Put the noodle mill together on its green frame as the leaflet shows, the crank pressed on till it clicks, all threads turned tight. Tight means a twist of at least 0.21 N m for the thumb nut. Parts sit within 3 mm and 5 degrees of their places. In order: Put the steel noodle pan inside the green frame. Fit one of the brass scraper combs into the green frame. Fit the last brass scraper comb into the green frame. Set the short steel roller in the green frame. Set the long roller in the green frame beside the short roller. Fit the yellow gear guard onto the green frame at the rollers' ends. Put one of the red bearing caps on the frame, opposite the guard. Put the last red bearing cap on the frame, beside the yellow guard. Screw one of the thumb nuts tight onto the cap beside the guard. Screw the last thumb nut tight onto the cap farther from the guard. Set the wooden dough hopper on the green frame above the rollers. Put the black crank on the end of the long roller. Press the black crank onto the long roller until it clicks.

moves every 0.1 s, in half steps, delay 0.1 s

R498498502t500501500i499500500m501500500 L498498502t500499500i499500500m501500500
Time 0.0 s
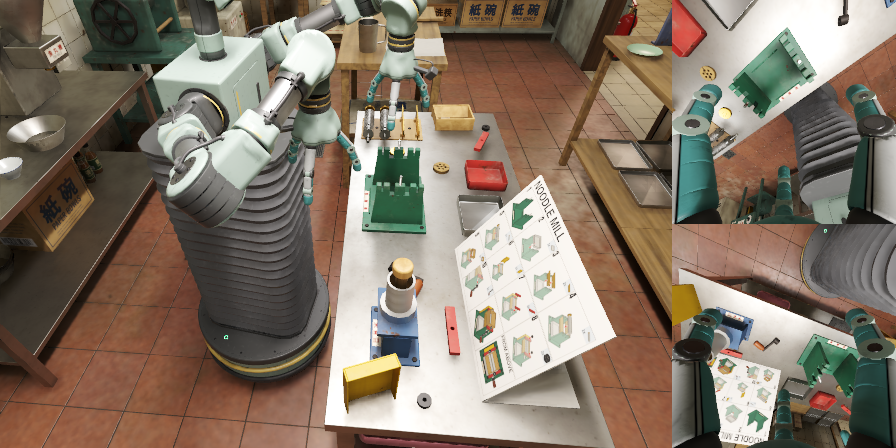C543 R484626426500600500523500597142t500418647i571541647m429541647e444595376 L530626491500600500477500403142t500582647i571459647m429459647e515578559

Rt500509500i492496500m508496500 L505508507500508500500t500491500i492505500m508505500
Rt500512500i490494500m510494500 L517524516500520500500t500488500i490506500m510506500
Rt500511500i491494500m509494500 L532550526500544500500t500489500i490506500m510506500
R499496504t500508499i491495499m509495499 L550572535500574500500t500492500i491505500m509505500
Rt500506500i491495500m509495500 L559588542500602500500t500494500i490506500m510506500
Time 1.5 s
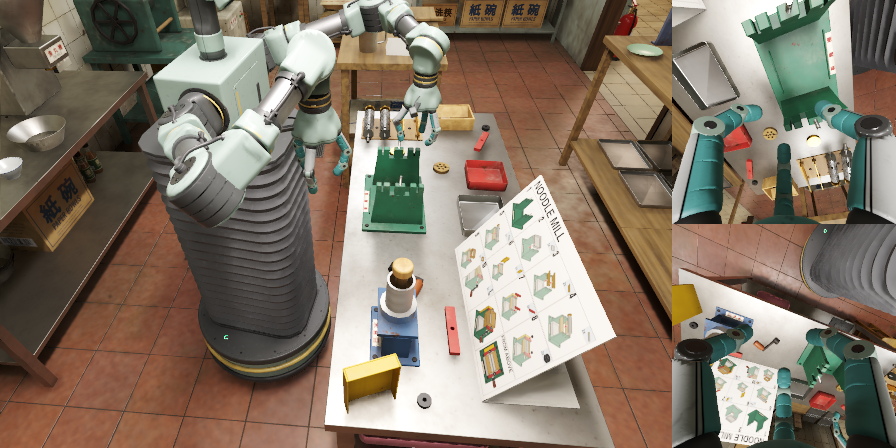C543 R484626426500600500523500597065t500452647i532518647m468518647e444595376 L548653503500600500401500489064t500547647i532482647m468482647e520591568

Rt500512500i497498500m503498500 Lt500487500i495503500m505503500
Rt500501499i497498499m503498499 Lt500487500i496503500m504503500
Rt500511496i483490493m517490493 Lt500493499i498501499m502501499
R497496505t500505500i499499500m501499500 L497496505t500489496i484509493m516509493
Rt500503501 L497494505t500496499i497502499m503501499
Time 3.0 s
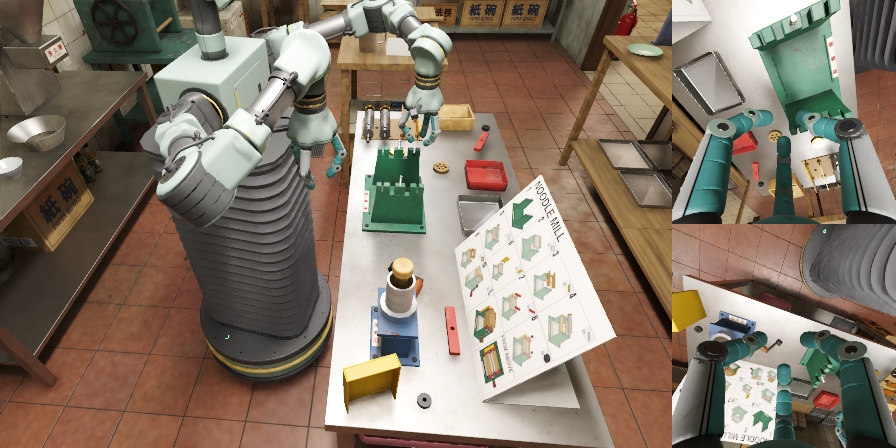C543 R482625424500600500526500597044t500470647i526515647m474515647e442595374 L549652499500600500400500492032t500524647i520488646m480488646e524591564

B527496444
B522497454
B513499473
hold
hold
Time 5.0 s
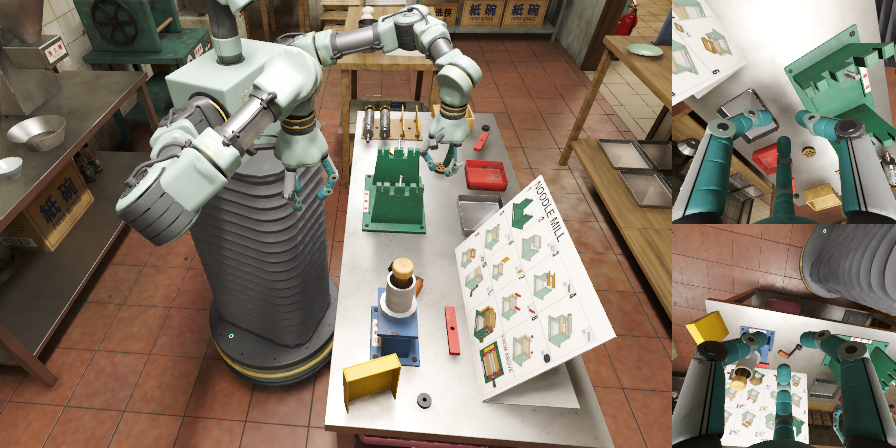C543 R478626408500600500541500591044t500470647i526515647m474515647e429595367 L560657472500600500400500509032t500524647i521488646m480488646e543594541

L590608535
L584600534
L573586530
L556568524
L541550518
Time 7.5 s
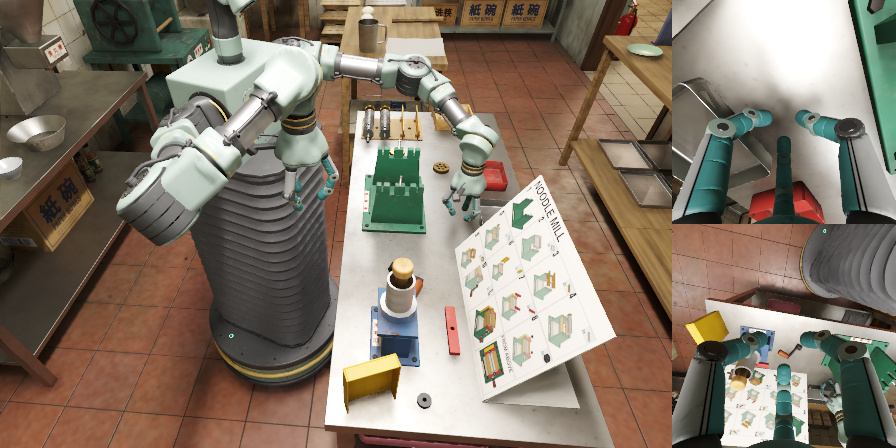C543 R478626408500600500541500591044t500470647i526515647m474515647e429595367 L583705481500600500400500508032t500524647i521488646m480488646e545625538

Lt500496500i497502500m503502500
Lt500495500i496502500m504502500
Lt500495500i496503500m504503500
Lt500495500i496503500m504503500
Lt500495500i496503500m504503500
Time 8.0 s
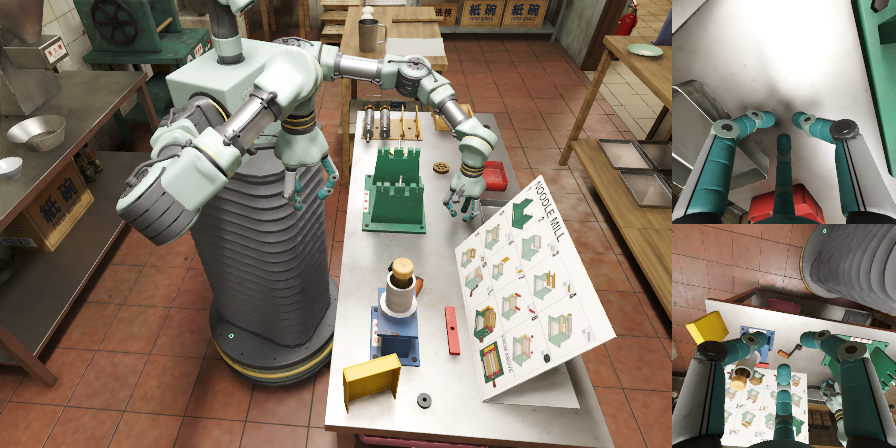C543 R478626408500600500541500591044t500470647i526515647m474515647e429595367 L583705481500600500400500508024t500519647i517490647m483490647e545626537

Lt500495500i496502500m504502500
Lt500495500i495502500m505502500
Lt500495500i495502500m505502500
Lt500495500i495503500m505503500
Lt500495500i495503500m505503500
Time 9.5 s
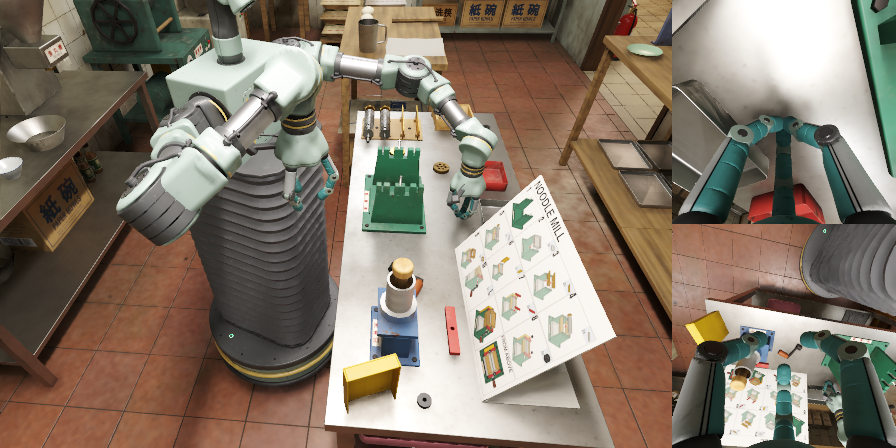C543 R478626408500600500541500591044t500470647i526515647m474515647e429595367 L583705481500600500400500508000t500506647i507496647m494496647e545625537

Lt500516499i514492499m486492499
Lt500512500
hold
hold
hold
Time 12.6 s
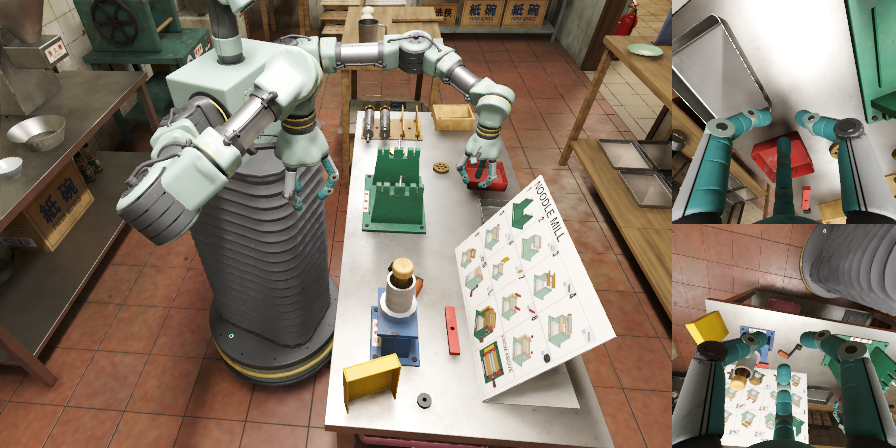C543 R478626408500600500541500591044t500470647i526515647m474515647e429595367 L593684495500600500400500501032t500524647i521488646m479488646e546612547

L535496559500488498500
L525496543500492498500
L514498526
L506498515
hold
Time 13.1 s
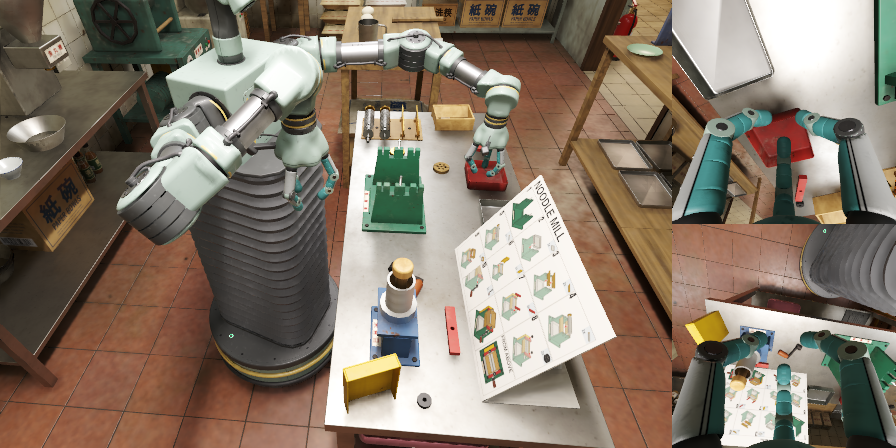C543 R478626408500600500541500591044t500470647i526515647m474515647e429595367 L601684506500600500400500493032t500524647i521488646m479488646e547613552

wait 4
L496496501
hold
hold
B500500495
L496498501 B500500481
B499500462
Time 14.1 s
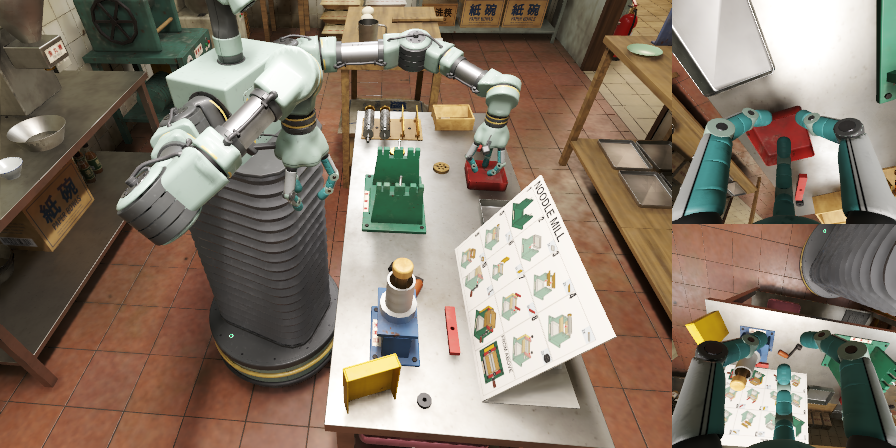C543 R478626408500600500542500591044t500470647i526515647m474515647e429595367 L601684506500600500400500493032t500524647i521488646m479488646e547613551

B499499447
B499499444
B499499453
B499500471
hold
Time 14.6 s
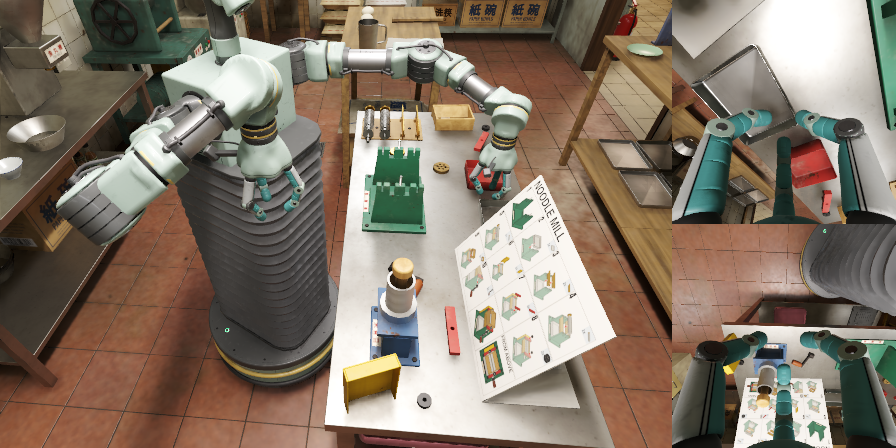C543 R461626400500600500556500583044t500470647i526515647m474515647e406595368 L598684478500600500400500509032t500524647i521488646m479488646e552613531

hold
hold
hold
hold
hold
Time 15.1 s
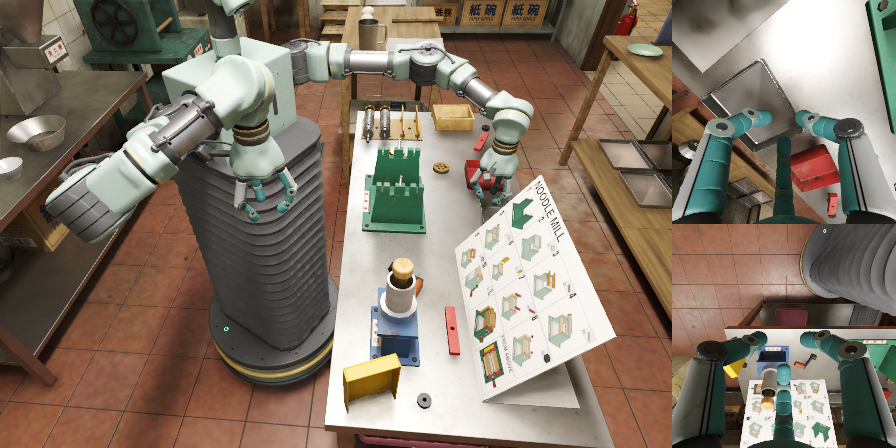C543 R460626401500600500557500582044t500470647i526515647m474515647e404595368 L598684475500600500401500511032t500524647i521488646m479488646e552613529

hold
hold
hold
hold
hold
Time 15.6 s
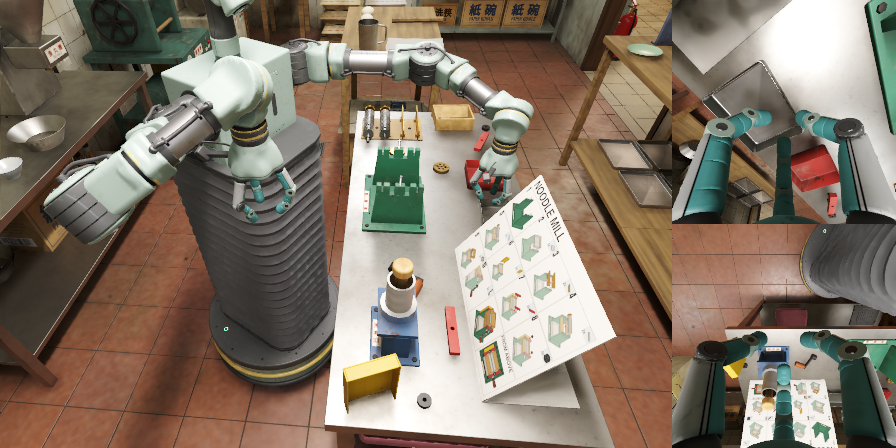C543 R459626400500600500557500582044t500470647i526515647m474515647e404595368 L598684475500600500401500511032t500524647i521488646m479488646e552613529

hold
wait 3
L496518503
L496538501
L496560501
L498568500
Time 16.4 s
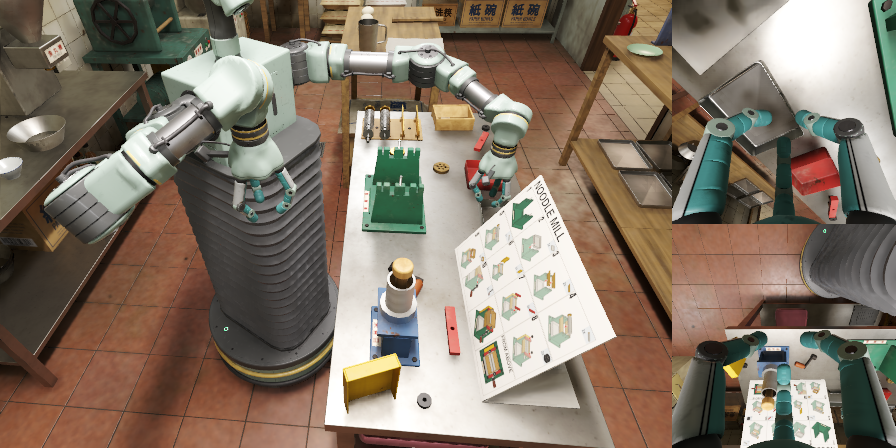C543 R459626400500600500557500582044t500470647i526515647m474515647e404595368 L597687475500600500401500511032t500524647i521488646m479488646e552614529

L498570500
L496568501500500500500
L496562501
L496556503
L496538503
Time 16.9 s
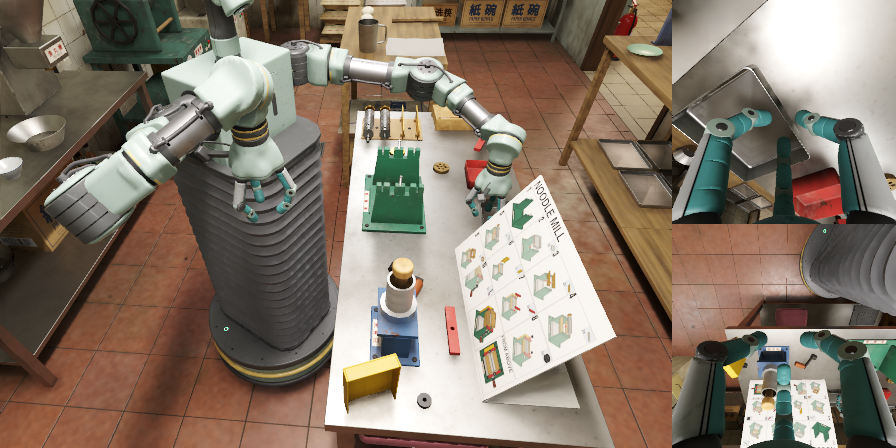C543 R459626400500600500557500582044t500470647i526515647m474515647e404595368 L597701475500600500401500511032t500524647i521488646m479488646e552623526

hold
hold
Lt500495500i497502501m503502501
hold
Lt500494500i496502500m504502500
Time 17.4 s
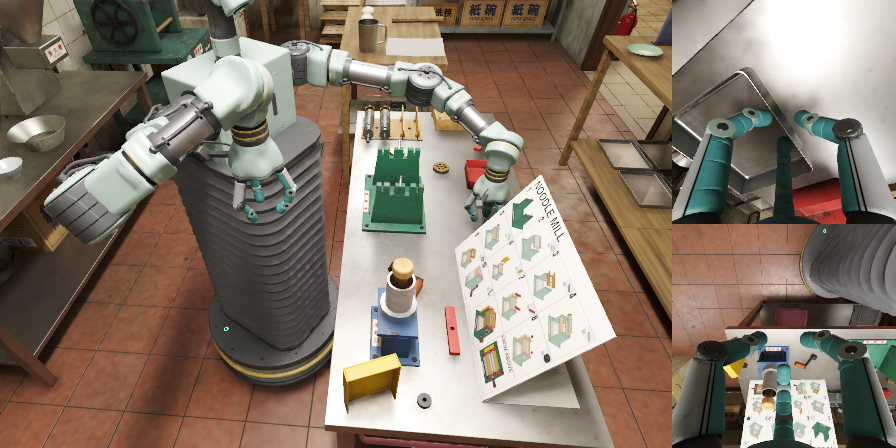C543 R459626400500600500557500582044t500470647i526515647m474515647e404595368 L597705475500600500401500511029t500521647i520488647m480488647e551626525

Lt500494500i495503500m505503500
L498498502t500495500i495503500m505503500
Lt500494500i495503500m505503500
Lt500494500i495503500m505503500
Lt500494500i495503500m505503500
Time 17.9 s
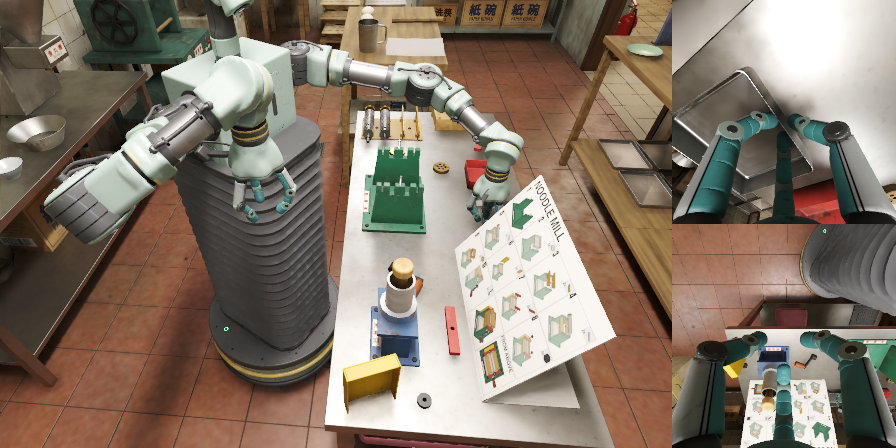C543 R459626400500600500557500582044t500470647i526515647m474515647e404595368 L597705475500600500401500511015t500513647i514492647m486492647e551626525

Li495503500m505503500
Lt500500499i499501499m506504499
Lm506504499
Lt500491495i490506494m510506494
Lt500475485i472516479m525515479
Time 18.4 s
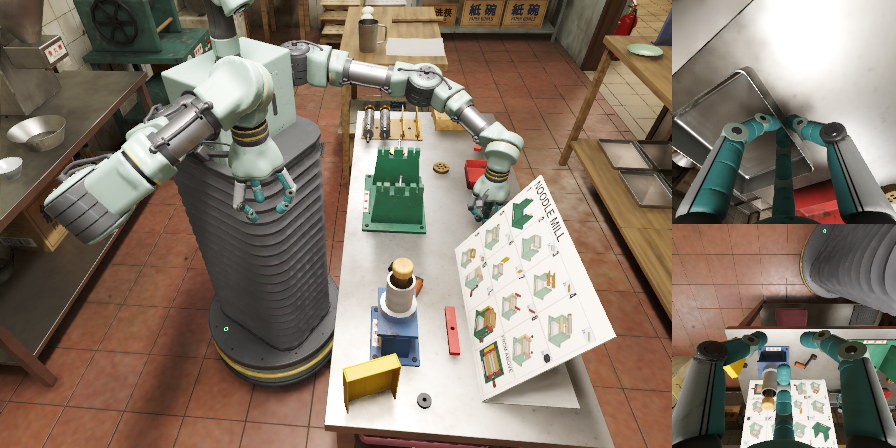C543 R459626400500600500557500582044t500470647i526515647m474515647e404595368 L597705475500600500401500511006t500511647i510494647m492495648e551626525

Lt500464473i462523462m535522461
Lt500462468i461524454m537524454
Lt500464470i462524455m538524453
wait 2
L487474508
L473452512500502500500
L449426522
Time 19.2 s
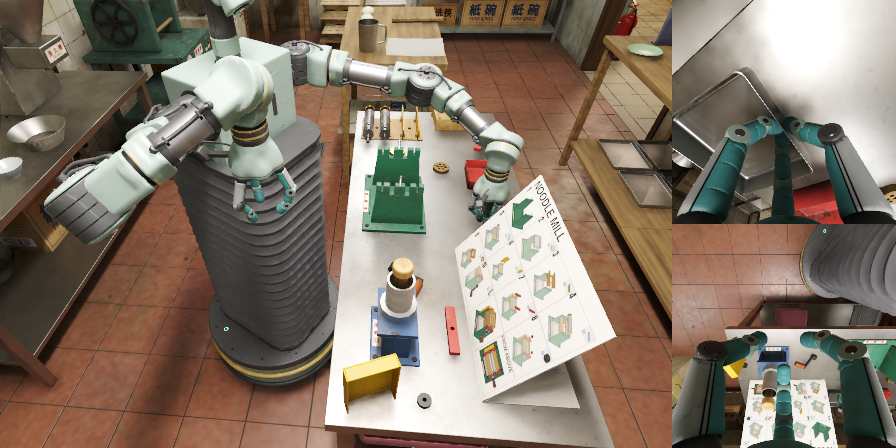C543 R459626400500600500557500582044t500470647i526515647m474515647e404595368 L597705475500600500401500511000t500507646i505495645m496495645e551626525

L425414527500506500500
L407402530500508500500t500465471
L399396527500512500500
L396392522500514500500
L395390514500516500500
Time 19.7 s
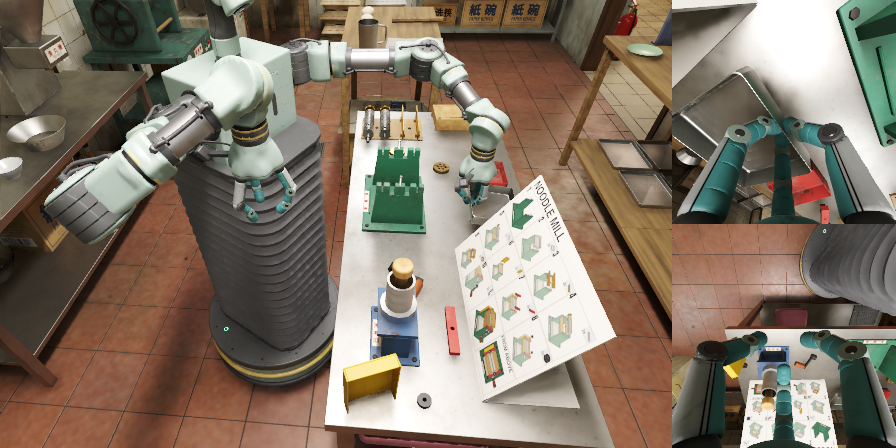C543 R459626400500600500557500582044t500470647i526515647m474515647e404595368 L586691478500600500401500514000t500507645i505495645m496495645e553613541

L393390504500518500500
L394388498500518500500
L397388487500518500500
L398388481500518502500
L399390471500518502500
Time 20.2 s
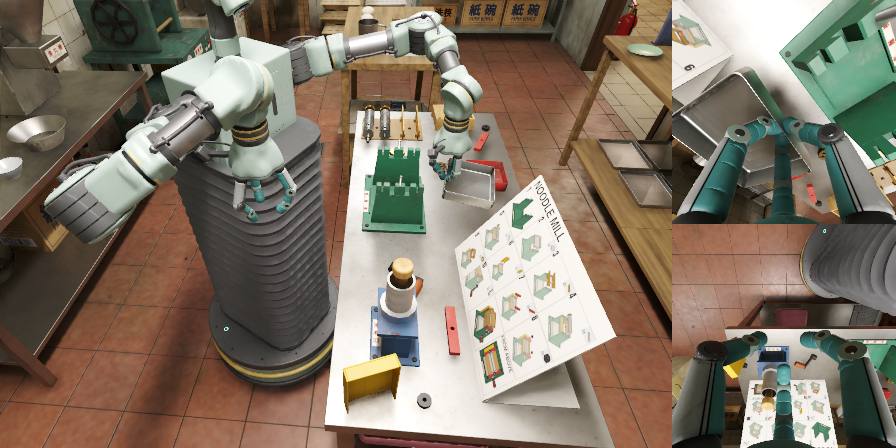C543 R459626400500600500557500582044t500470647i526515647m474515647e404595368 L566671480501600500403501525000t500507645i505495645m496495645e552599549

L399394462500518502500
L402396452500520500500
L403400444500518500500
L403406434500518500500
L404414425500518500500
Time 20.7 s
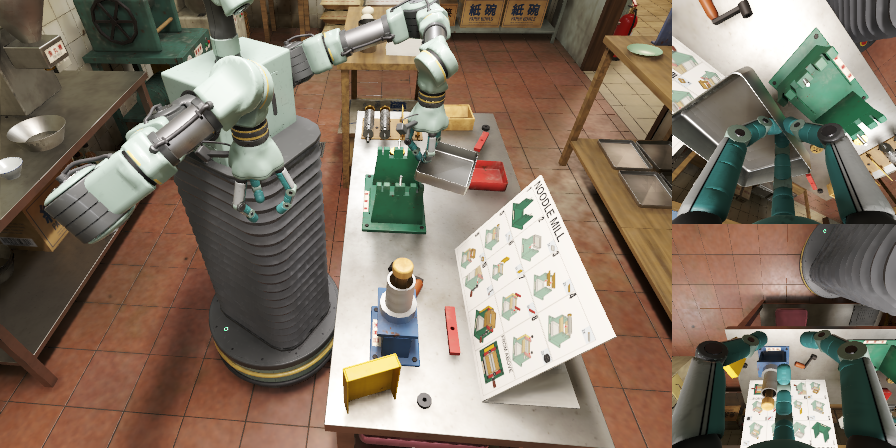C543 R459626400500600500557500582044t500470647i526515647m474515647e404595368 L545648472500600500407500538000t500507645i505495645m496495645e548586543

L406430413500518500500
L409450404500518500500
L416492401500518500500
L430530407500518500500
L449564431500516500500
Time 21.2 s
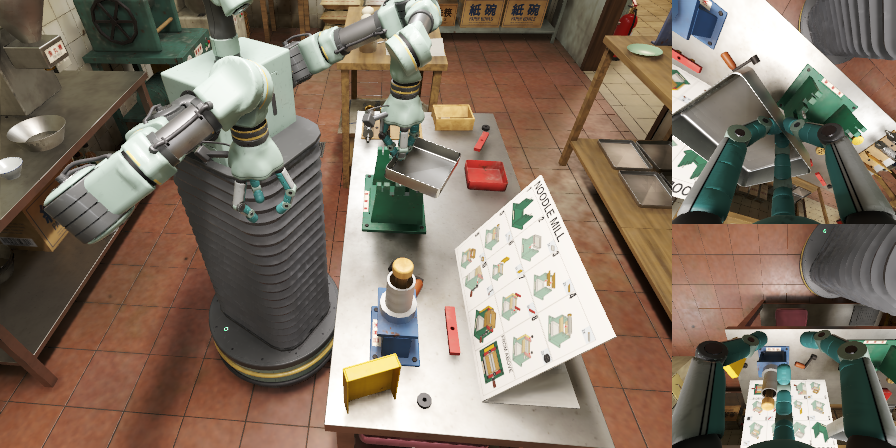C543 R459626400500600500557500582044t500470647i526515647m474515647e404595368 L527636455500600500413500549000t500507645i505495645m496495645e541578524

L469578456498514498500
L485572480498510498500
L493558493498508500500
L496534501
L498516502
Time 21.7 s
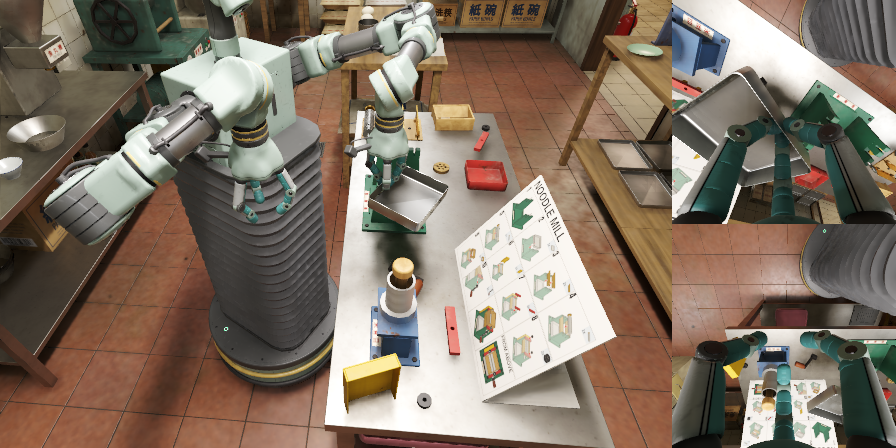C543 R459626400500600500557500582044t500470647i526515647m474515647e404595368 L521649445500600501417500556000t500507645i505495645m496495645e541585512

L498504502
L498498502498500498500
hold
hold
L501496504
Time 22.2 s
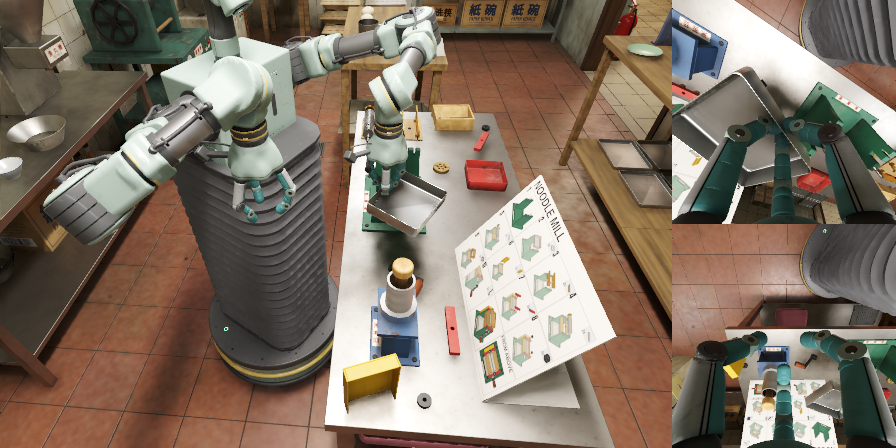C543 R459626400500600500557500582044t500470647i526515647m474515647e404595368 L520652445500600500418500557000t500507645i505495645m496495645e541587512

B499500503
B497499513
B494498528
B491496544
B488496557
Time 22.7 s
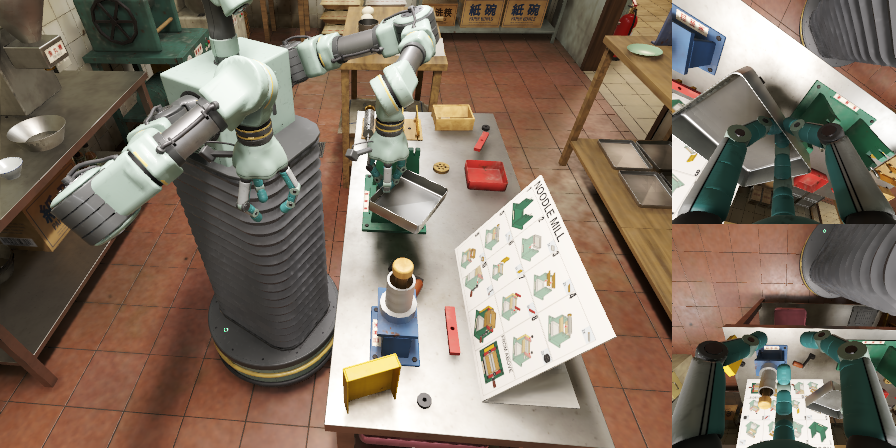C543 R462626401500600500554500584044t500470647i526515647m474515647e407595368 L522652448500600500416500554000t500507645i505495645m496495645e540587517

B485495567
B484494574
B483493578
B483493579
B484494575
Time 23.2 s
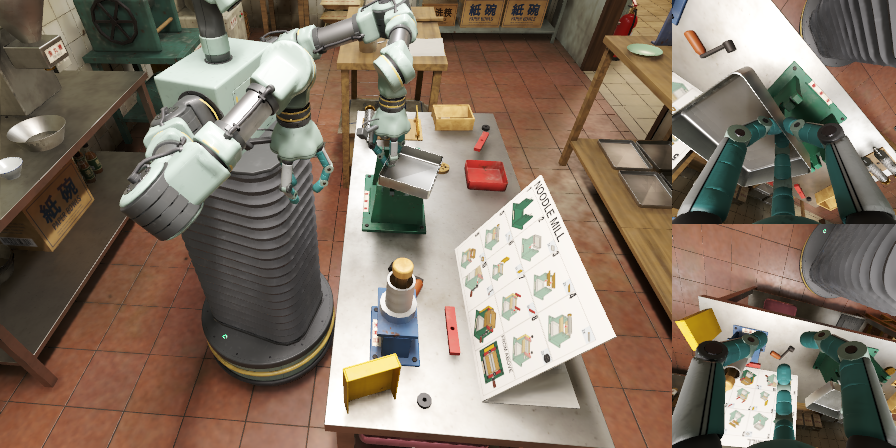C543 R477626415500600500533500594044t500470647i526515647m474515647e432595369 L525651475500600500406500533000t500507645i505495645m496495645e527586545

B485495569
B487496559
B490496547
B493497532
B497499517
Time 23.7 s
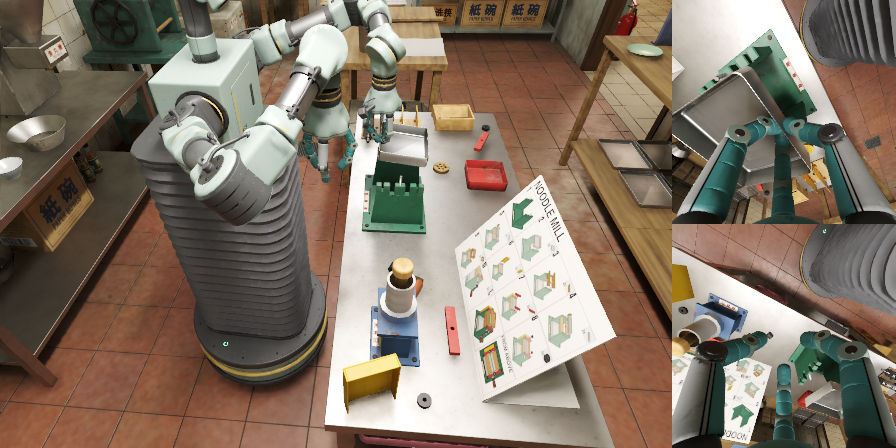C543 R489626430500600500513500599044t500470647i526515647m474515647e456595377 L522652498500600500401500513000t500507645i505495645m496495645e508587569

hold
hold
hold
hold
hold
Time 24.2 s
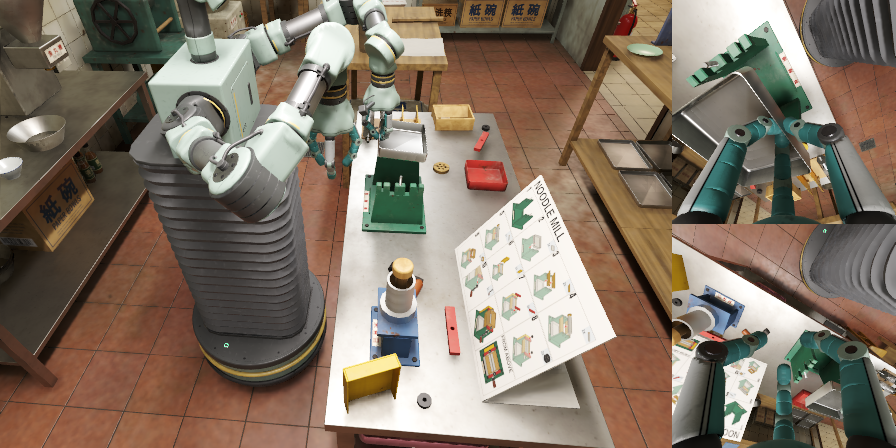C543 R491626433500600500508500600044t500470647i526515647m474515647e459595378 L522652503500600500400500508000t500507645i505495645m496495645e506587572

L487510492
L481526481
L476536475
L478534475
L482522485
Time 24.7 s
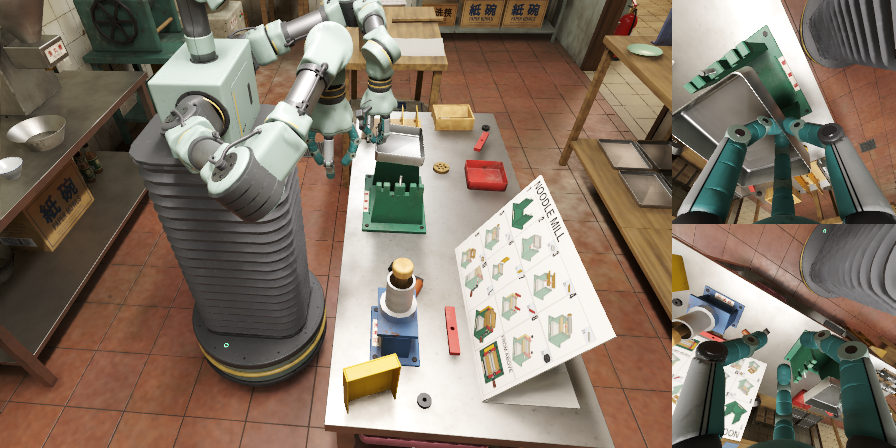C543 R491626433500600500508500600044t500470647i526515647m474515647e459595378 L520655501500600500400500508000t500507645i505495645m496495645e507588570

hold
hold
hold
hold
R498498502
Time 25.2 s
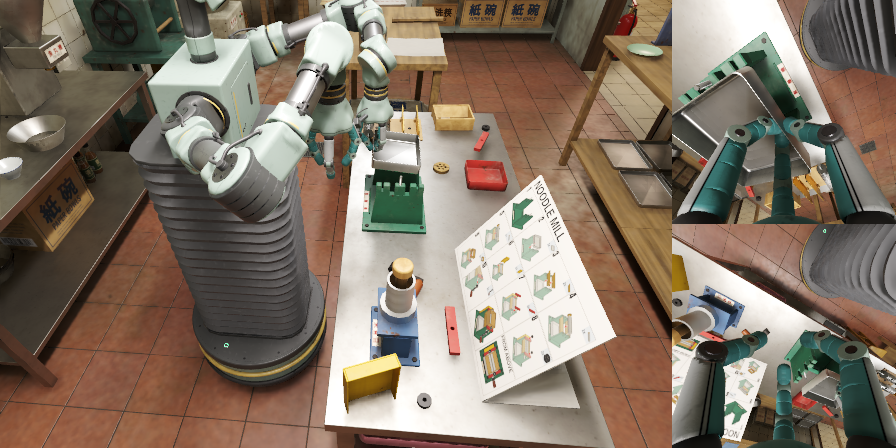C543 R491626433500600500508500600044t500470647i526515647m474515647e459595378 L518658498500600500400500508000t500507645i505495645m496495645e508590568

hold
hold
L499496504
hold
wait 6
L496506503499500492500
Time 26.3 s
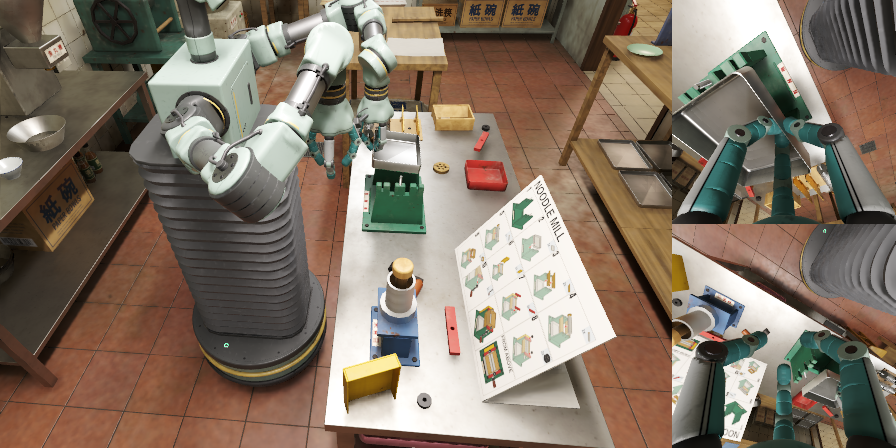C543 R491626433500600500508500600044t500470647i526515647m474515647e459595378 L518658499500600500400500508000t500507645i505495645m496495645e507590568

L496516501498498486500
L494528501497498482500
L492538501497498482500
L494558501
L496578501
